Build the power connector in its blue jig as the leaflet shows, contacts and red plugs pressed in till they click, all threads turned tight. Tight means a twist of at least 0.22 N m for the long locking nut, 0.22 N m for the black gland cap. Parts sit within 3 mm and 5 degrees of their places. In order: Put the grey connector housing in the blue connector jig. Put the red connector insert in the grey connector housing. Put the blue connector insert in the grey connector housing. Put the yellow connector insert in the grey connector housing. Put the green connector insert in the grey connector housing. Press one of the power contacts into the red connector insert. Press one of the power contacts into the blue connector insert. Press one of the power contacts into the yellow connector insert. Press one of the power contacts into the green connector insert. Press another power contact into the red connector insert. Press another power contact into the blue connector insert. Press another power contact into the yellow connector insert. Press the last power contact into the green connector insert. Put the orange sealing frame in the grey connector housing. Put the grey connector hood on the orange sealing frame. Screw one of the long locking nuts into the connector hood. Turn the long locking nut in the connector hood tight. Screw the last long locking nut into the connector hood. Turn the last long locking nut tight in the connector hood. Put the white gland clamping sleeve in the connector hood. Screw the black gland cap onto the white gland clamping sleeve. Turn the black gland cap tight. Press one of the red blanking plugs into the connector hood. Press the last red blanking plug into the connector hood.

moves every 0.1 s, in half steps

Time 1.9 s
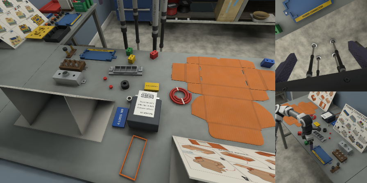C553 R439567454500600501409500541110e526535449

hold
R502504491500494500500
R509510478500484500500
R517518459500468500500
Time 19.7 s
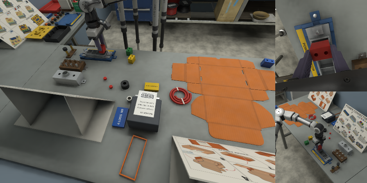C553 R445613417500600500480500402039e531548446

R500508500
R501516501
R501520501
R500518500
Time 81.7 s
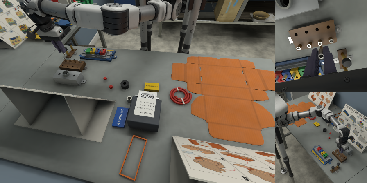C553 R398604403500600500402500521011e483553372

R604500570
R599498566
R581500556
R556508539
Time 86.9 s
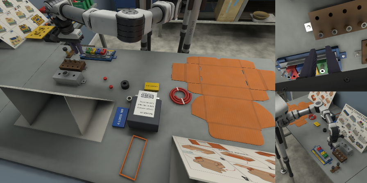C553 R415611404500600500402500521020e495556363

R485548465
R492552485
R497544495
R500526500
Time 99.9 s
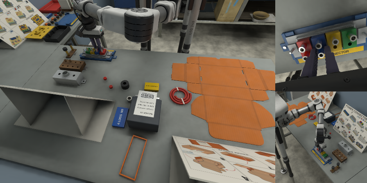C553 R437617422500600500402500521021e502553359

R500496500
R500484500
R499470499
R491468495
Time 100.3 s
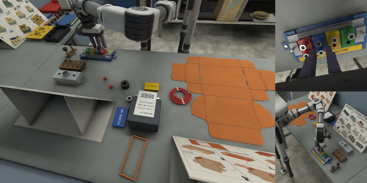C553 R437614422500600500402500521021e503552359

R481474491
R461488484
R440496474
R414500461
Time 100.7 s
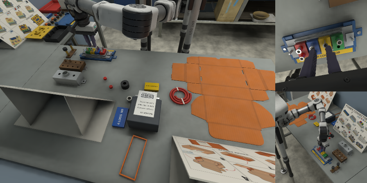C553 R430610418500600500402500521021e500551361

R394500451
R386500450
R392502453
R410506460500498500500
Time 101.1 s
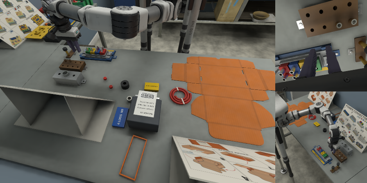C553 R409610408500600500402500521021e489554367

R427516468
R451536480
R470552489
R487552494
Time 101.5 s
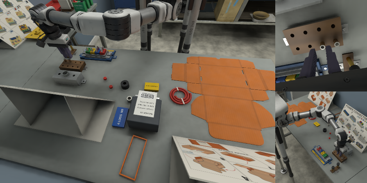C553 R398616403501600500402500520021e482559371

R494540498499500501479
R500524500
hold
hold
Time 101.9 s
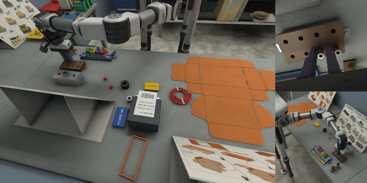C553 R397622403500600500402500520014e482561371

hold
hold
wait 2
R500480500
R500458500
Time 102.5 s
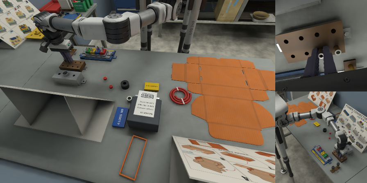C553 R397621402500600500402500520011e482561371

R500436500
R506430502
R518436510
R535452520
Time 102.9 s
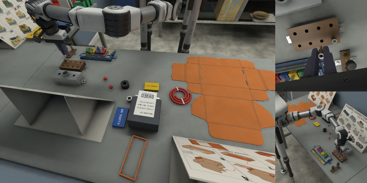C553 R398608403500600500402500520011e483554371

R554472532
R571488541
R588498554500502500500
R599500561
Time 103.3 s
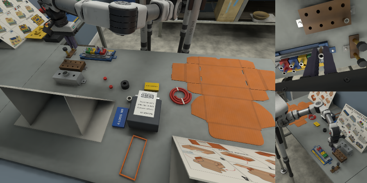C553 R412604412499600500402499521011e491550367

R595500555e537494476
R579502546
R554508532
R532514521
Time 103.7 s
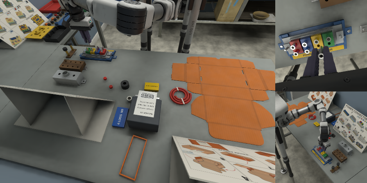C553 R428605422499600499402500521011e497549363

R515524510
R504528504
R500520500
hold
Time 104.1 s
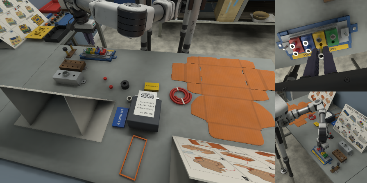C553 R429609423500600500402500521011e497551363

hold
hold
R500510500
R501520501
R501524501
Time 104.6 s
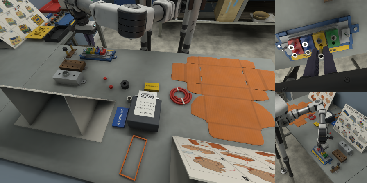C553 R430611423500600500402500521011e497552363

R500520500
R500512500
hold
hold
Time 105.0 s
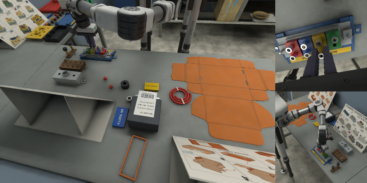C553 R430614423500600500402500521011e496553362

hold
R500512500
R500526500
R499534501
R499528501
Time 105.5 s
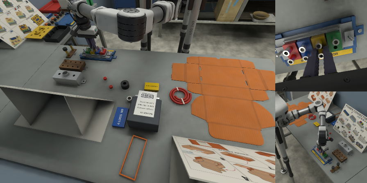C553 R430617423500600499402500521011e496555362

R500528500
R501524501
R501512501
R500502500
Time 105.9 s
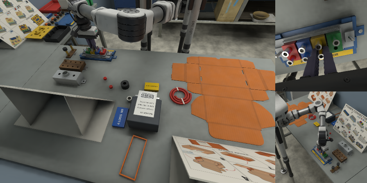C553 R430618423500600499402500521011e496555362

R500494500
R500486500
hold
hold
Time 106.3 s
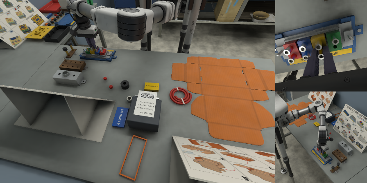C553 R430616423500600500402500521011e496554362

R500498500
hold
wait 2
R500504500
R500506500500500500510
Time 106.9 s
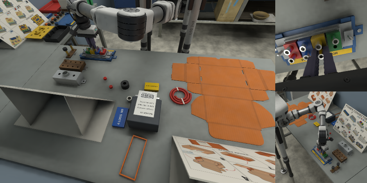C553 R430617423500600500402500521011e496554362

R500506500500500500509
hold
hold
R500498500
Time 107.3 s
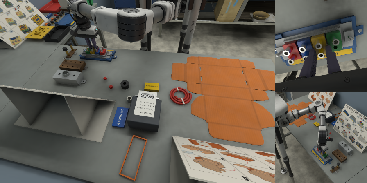C553 R430617423500600500402500521020e496554362

R500484500
R500468500
R493466496
R480476490
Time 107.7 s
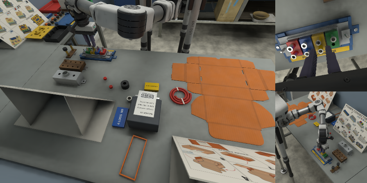C553 R429612423500600500402500521020e497552363

R459488483
R437494474
R413500463
R394502454
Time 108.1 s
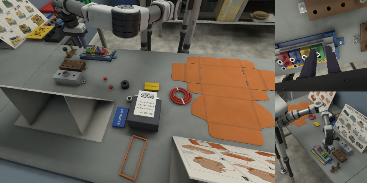C553 R415610416500600500402500521020e492553366

R388502449500500500500
R391502451
R408506459
R427514468
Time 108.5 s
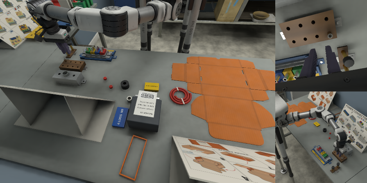C553 R395611407500600500402500521020e480556374

R450532478
R469550486
R487552494500498500500
R496542499500498500480
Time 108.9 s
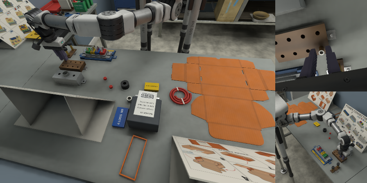C553 R389620404501600500402501520020e476561377

R499524501
hold
R500500500
hold
hold
R500500500
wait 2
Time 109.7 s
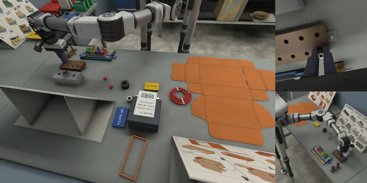C553 R389622404500600500402500520011e476562377

R500480500
R500458500
R500436500
R506428502
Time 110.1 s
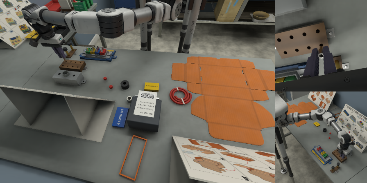C553 R389613404500600500402500520011e476559377

R519436512
R535450520
R554472532500502500500
R571488541
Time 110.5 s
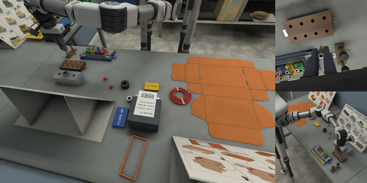C553 R397604409500600500402500521011e480553375

R590498553
R601498560
R596498558
R579502546
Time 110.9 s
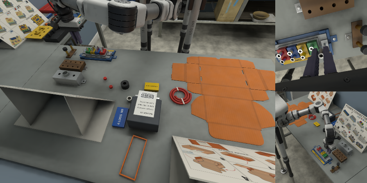C553 R416604421500600500402500521011e489550369

R554508532
R532516521
R515524510
R504528504
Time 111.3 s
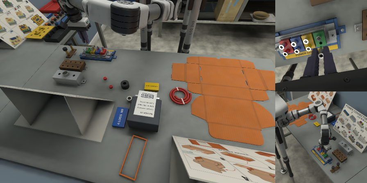C553 R422607425500600500402500521011e491550367

R500520500
hold
hold
hold
R500510500
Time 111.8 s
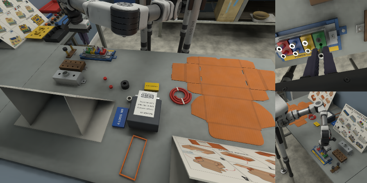C553 R422609425500600500402500521011e491551366

R501520501
R501524501
R500520500
hold
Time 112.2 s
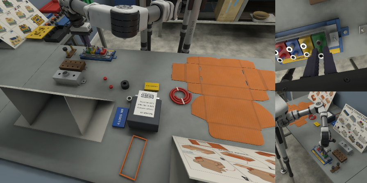C553 R422614425500600500402500521011e491553366

R500504500
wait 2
R500514500
R500526500
R500534500
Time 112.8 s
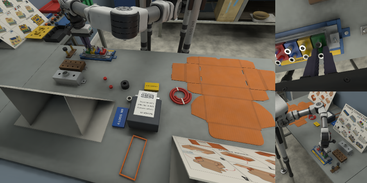C553 R422616425500600500402500521011e490555366

R501528501
R501524501
hold
R501514501
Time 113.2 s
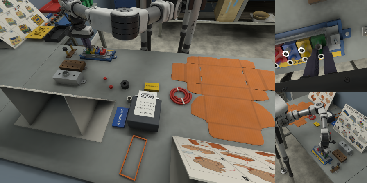C553 R422618425500600500402500521011e490555366

R501502501
R501494501
R501488501
R500486500
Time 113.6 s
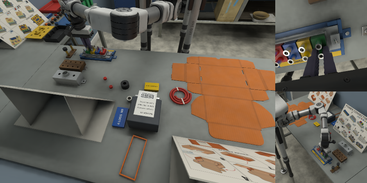C553 R422617425500600500402500521011e490555366

hold
hold
R500500500
hold
R500504500
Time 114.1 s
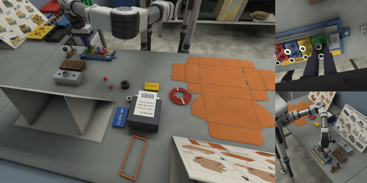C553 R422616425500600500402500521011e491554366

R500508500500500500510
R500506500500500500509
hold
hold
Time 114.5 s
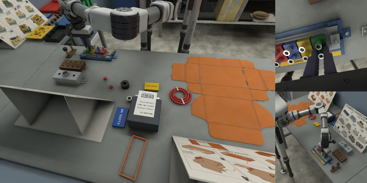C553 R422617425500600500402500521014e490555366

hold
hold
R500496500
R500480500
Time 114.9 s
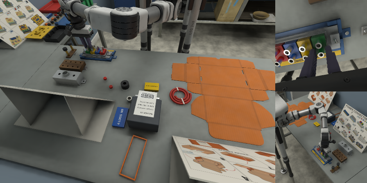C553 R422616425500600500402500521020e490555366

R501460499500500500540
R505440488500502500540
R513430474500502500540
R524444452500504500540
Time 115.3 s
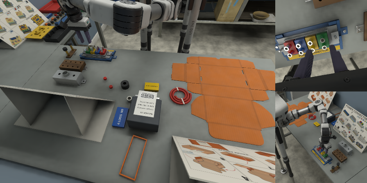C553 R424604422500600500402500522043e493550365

R536466433500506500540
R546486412500506500500
R555494396500506500500
R562498384500508500500
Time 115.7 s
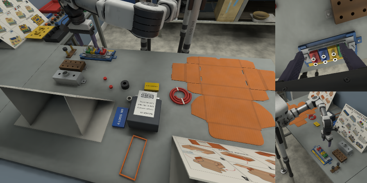C553 R434601403500600500404500526076e509549357

R568500381500508500500
R572500379499506499500
R575500379499504499500
R575500379
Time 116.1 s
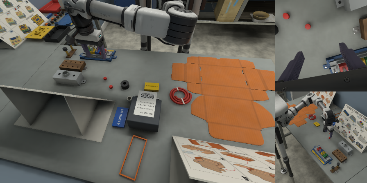C553 R450601379500600500405499531076e532552351

R575502379499502499500
R575500379499502499500
R573500381
R572500379
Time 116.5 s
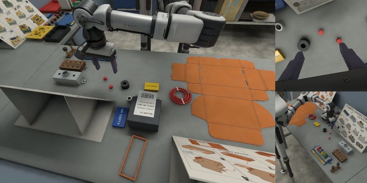C553 R466601355500600500405500532076e553556351

R570502378
R569502377e562504512
R567502375e551484515
R563500371e536482513
